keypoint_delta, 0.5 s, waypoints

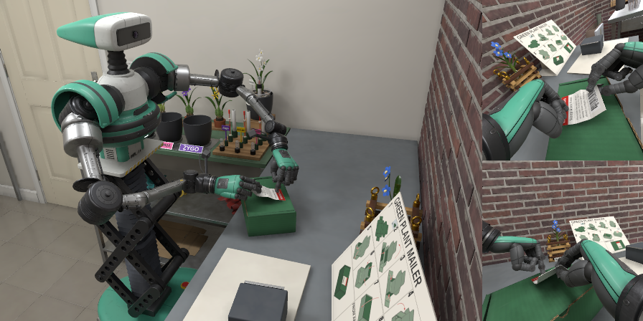R 29 675 1128, 84 48 25, 50 -53 -69, 0, tips 15 41 123, 23 51 125, 6 51 125, -10 43 56, -22 42 50. L 100 698 1160, -19 93 -31, -44 20 88, 0, tips 21 -44 80, 18 -48 125, 6 -43 74, -10 -41 66, -22 -39 60. Base. Camera 1650, -2 45 89, 100 4 0

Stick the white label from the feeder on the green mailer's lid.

R500501500t502507498i498493498m500496498r500500501l500500500 L498515500500500500499500500t500499500i500500500m500500500r500500500l500501501 B500500500
